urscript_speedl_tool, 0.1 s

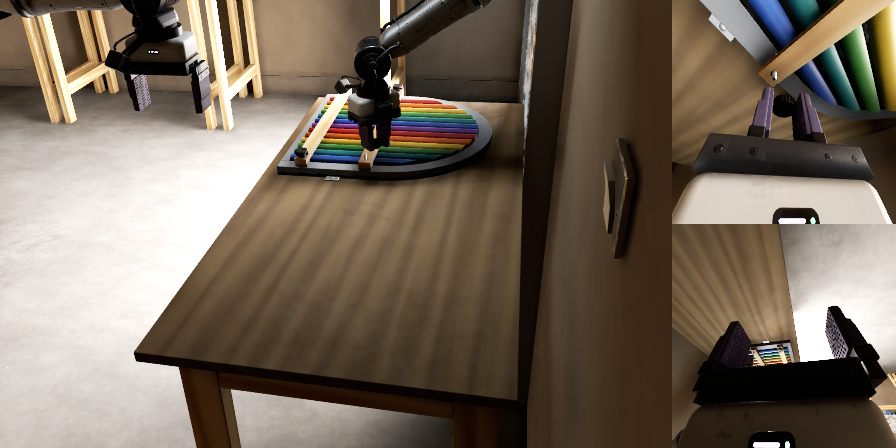R -279 371 1042, 0 100 0, -97 0 24, 94. L 48 583 1329, 0 100 0, 88 0 47, 26. Base. Camera 669, -3 50 86, 100 6 0

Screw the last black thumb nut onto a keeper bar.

speedl(in_tool([0.000, 0.000, 0.000, 0.00, 0.00, 0.00]), a=5) # right
rq_move(0) # right
speedl(in_tool([0.052, -0.026, 0.023, 0.03, 0.02, -1.12]), a=5) # left
rq_move(254) # left
set_base([0.000, 0.000, 0.00])
